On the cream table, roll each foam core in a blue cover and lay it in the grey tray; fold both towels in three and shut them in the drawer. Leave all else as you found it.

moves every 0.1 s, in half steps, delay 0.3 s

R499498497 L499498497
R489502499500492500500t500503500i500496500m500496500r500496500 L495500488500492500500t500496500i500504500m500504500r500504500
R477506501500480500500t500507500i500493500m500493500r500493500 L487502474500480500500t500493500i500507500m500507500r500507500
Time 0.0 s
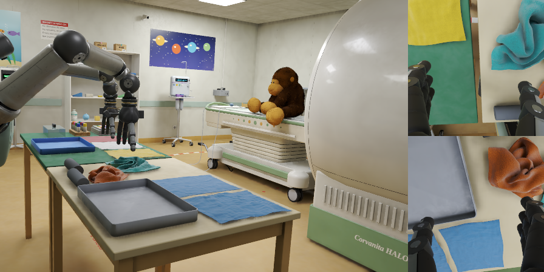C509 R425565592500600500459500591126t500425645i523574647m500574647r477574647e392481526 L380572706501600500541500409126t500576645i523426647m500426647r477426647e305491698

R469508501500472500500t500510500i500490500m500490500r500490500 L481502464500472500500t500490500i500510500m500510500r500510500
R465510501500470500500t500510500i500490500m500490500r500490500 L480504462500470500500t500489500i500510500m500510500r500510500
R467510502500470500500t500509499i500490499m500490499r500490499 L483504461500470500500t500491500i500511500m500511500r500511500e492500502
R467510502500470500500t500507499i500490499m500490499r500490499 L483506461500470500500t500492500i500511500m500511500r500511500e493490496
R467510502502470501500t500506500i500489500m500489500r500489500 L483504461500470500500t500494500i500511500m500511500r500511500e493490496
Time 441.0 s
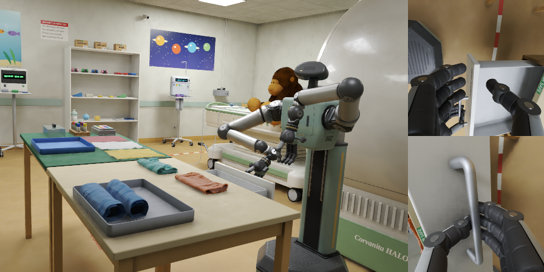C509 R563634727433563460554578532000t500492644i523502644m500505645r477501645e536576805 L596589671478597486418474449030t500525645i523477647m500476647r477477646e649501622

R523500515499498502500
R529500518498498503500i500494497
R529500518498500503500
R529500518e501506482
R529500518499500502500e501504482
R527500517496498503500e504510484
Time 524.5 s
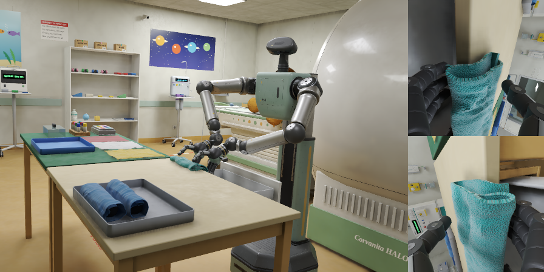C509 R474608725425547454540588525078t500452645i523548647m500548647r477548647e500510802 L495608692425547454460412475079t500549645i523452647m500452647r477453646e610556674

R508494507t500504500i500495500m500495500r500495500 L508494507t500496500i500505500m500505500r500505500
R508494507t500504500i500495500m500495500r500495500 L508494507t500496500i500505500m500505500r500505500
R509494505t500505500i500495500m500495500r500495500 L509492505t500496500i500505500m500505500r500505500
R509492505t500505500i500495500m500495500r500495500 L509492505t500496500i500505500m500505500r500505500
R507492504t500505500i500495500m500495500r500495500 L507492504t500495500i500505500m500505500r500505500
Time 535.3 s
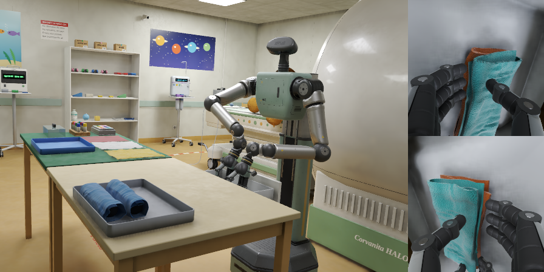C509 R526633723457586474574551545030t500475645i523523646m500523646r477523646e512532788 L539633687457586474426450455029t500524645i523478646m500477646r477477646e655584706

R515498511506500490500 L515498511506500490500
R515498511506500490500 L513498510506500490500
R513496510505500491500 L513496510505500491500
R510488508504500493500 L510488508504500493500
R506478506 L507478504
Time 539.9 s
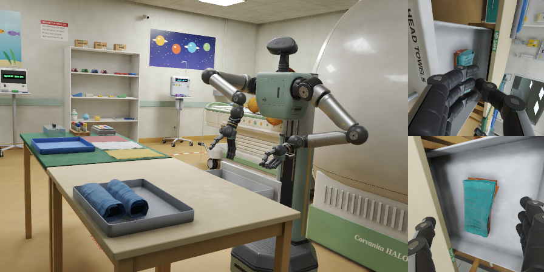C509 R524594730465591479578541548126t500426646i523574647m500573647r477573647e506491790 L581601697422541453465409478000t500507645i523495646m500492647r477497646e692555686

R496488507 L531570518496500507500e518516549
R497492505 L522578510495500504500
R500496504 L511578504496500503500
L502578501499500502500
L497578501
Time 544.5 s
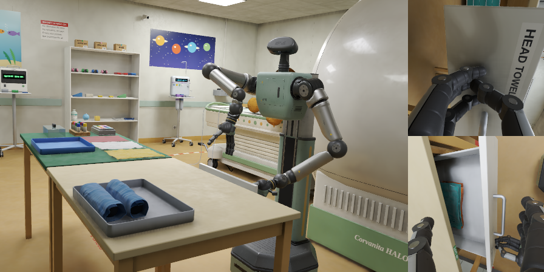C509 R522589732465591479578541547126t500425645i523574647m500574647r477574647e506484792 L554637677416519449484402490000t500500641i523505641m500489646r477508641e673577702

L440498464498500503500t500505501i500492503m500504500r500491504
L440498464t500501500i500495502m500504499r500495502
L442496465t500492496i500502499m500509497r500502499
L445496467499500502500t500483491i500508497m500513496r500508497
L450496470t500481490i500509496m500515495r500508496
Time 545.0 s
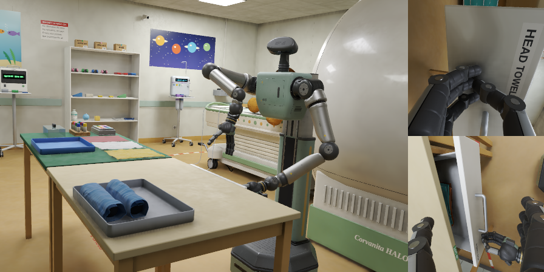C509 R522589732465591479578541547126t500425645i523574647m500574647r477574647e506484792 L540637668416517448486401491000t500503642i523497645m500491646r477500645e662581701

L455494475498500503500
L460496478
L465498481i500501500m500516494
L470498483t500484491m500517494
L474498485
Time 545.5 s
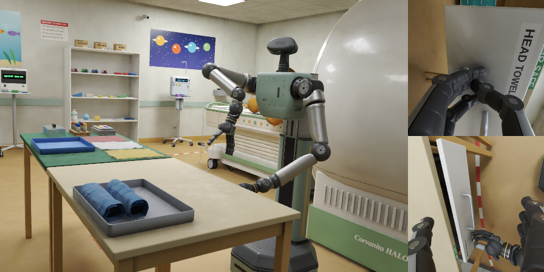C509 R522589732465591479578541547126t500425645i523574647m500574647r477574647e506484792 L529637661416515448487401492000t500500641i523505641m500490647r477507641e652582700

L477498487
L480498491t500489493i500498501m500514495r500498501
L482498492t500495497i500494503m500510497r500495503
L482498492499502502500t500501499i500492503m500506498r500492504
L485498494t500505501i500491504m500503500r500492504
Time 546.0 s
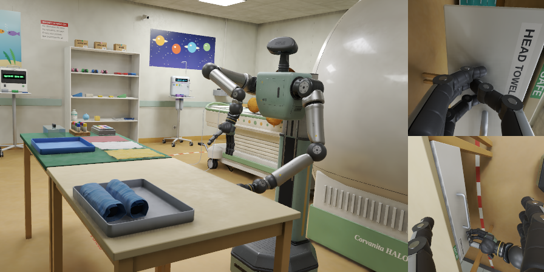C509 R523589732465591479578541547126t500425645i523574647m500574647r477574647e506484792 L524637658416515448487401492000t500500642i523506642m500489647r477508641e647583699

Li500494502
Lt500501500i500497501m500504500
Lt500491495i500503498m500508497r500504498
Lt500482490i500508496m500513495r500509496
L489494496t500481489i500509496m500514494r500509495
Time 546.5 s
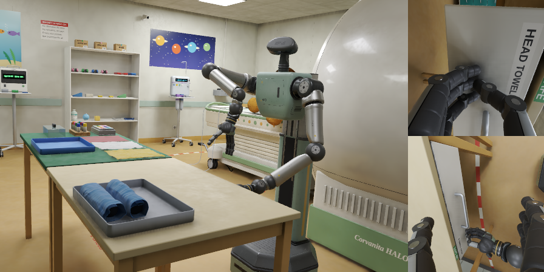C509 R522589732465591479578541547126t500425645i523574647m500574647r477574647e506484792 L522637657416515448487401492000t500504642i523497645m500491647r477499645e645583699

L485494494r500506497
L483496493t500484491i500503499
L483498493i500501500
Lm500517494
hold
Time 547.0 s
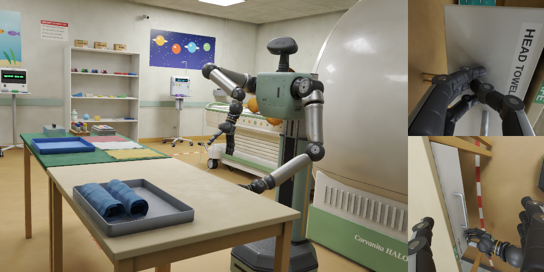C509 R523589732465591479578541547126t500425645i523574647m500574647r477574647e506484792 L521637657416514448488401493000t500500640i523505641m500490646r477508641e644582699

Lt500489494i500498501m500514496r500498501
R499500502 Lt500496498i500495503m500510498r500495503
Lt500502500i500492503m500506499r500492504
L487498495t500506501i500491503m500503500r500491504
L482496492i500494502
Lt500501500i500497501m500503500r500497501
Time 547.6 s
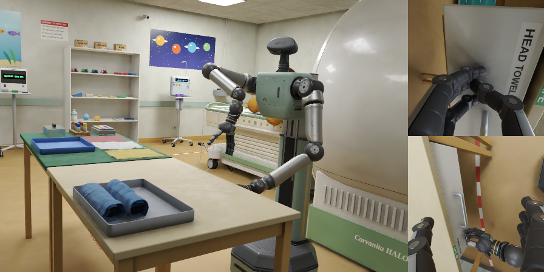C509 R523589732465591479578541548126t500425645i523574647m500574647r477574647e506484792 L521637656416514448488401493000t500500641i523504642m500489647r477506642e643583699

Lt500491496i500502499m500508498r500502499
Lt500483491i500507497m500512496r500507497
Lt500481490m500514495r500508496
Lm500512497
L501492503499500502500t500497501i500490505m500502502r500490505
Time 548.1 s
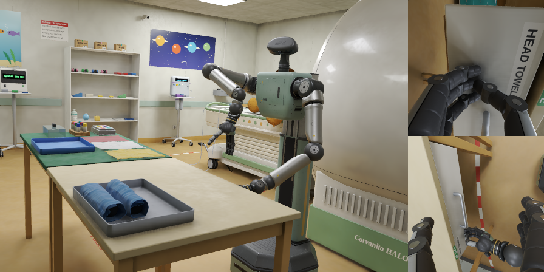C509 R523589732465591479578541548126t500425645i523574647m500574647r477574647e506484792 L521638656416515448487401492000t500504641i523498644m500492646r477501644e643583699

L521492516t500535512i500458512m500477507r500456513
L538496526500500500500t500568508i500435508m500449503r500430508
L550492533501500498500t500564504i500435499m500441498r500435500
L550488533t500548495i500459494m500457494r500458494
L549490532501500498500t500528492i500479494r500478494
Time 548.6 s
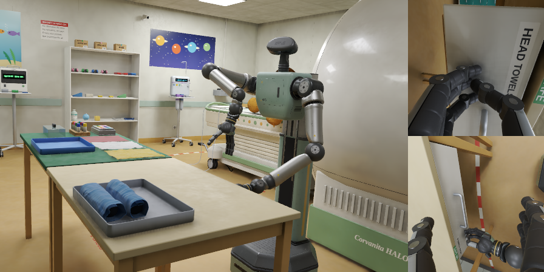C509 R522589732465591479578540547126t500425645i523574647m500574647r477574647e506484792 L522637657416515448487401492001t500504644i523491648m500485649r477494648e645582699

L544488527502500497500t500516494
L542484528503500495500
L542480528503500495500
L542476528502500497500t500502499
L540470527502500497500
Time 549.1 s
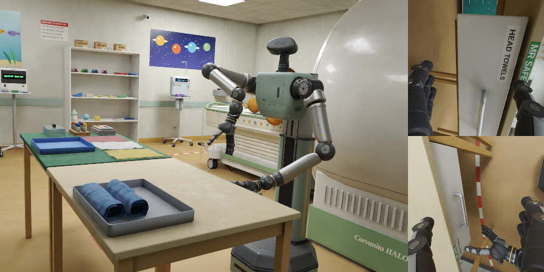C509 R522589732465591479578541547126t500425645i523574647m500574647r477574647e506484792 L535635665416518448485402491126t500572647i523428647m500427647r477427648e658580698

L540466527503500495500
L540464527503500495500
L538462526503500495500
L536458525503500495500
L535454524503500495500
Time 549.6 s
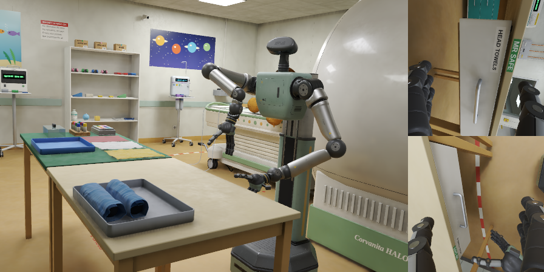C509 R522589732465591479578541547126t500425645i523574647m500574647r477574647e506484792 L546628672417523449480403488126t500576645i523426647m500426647r477426647e671575696

L535452524503500495500
L533452523502500497500
L522466514501500498500
L508484507
L501496503
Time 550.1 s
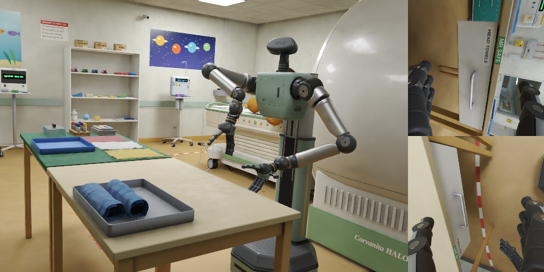C509 R522589732465591479578541547126t500425645i523574647m500574647r477574647e506484792 L557617679419530450474405484126t500576645i523426647m500426647r477426647e681568692

hold
hold
hold
hold
hold
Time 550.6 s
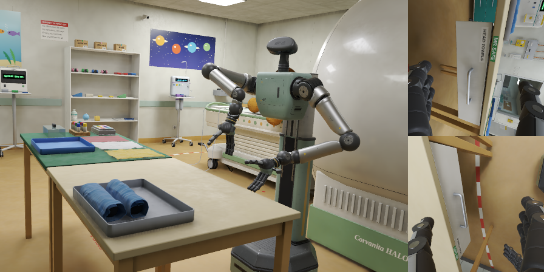C509 R522589732465591479578540547126t500425645i523574647m500574647r477574647e506484792 L559613680419531450473405484126t500576645i523426647m500426647r477426647e684566691

hold
hold
hold
hold
hold
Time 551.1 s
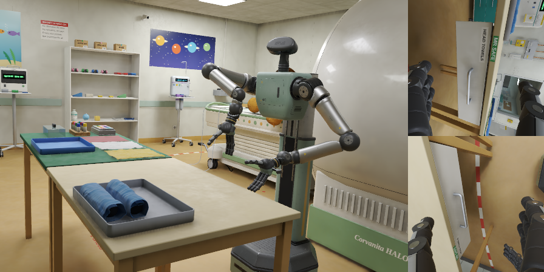C509 R522589732465591479578541547126t500425645i523574647m500574647r477574647e506484792 L559613680419531450474405484126t500576645i523426647m500426647r477426647e684566691

hold
hold
hold
hold
hold
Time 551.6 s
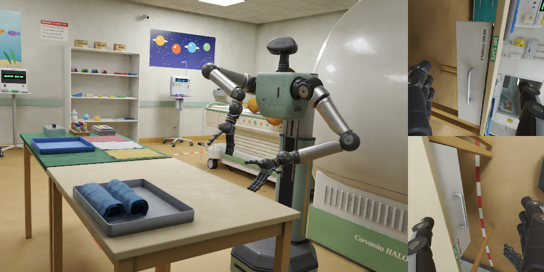C509 R522589732465591479578541547126t500425645i523574647m500574647r477574647e506484792 L559613680419531450474405484126t500576645i523426647m500426647r477426647e684566691

done
